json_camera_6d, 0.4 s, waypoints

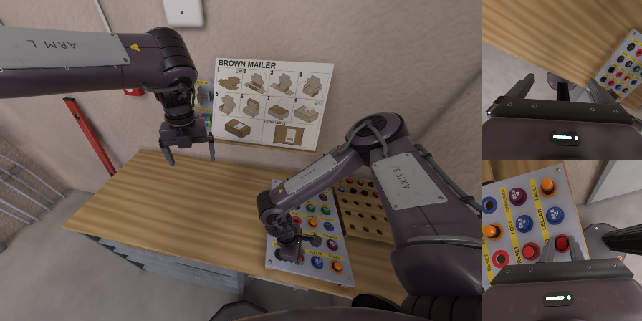R 213 342 574, 47 75 47, -37 64 -67, 27. L -147 -5 488, 0 72 69, 98 -12 13, 110. Base. Camera 734, 0 -72 -69
{"right": {"position": [0.213, 0.342, 0.574], "rotation": [0.806, -0.141, -0.575, -0.366, 0.644, -0.672], "gripper": 0.027}, "left": {"position": [-0.147, -0.005, 0.488], "rotation": [-0.177, -0.679, 0.712, 0.984, -0.120, 0.129], "gripper": 0.110}, "base": [0.000, 0.000, 0.000]}

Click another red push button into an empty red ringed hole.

{"right": {"position": [0.212, 0.356, 0.587], "rotation": [0.807, -0.140, -0.574, -0.366, 0.645, -0.671], "gripper": 0.000}, "left": {"position": [-0.148, -0.004, 0.487], "rotation": [-0.177, -0.680, 0.712, 0.984, -0.120, 0.129], "gripper": 0.110}, "base": [0.000, 0.000, 0.000]}
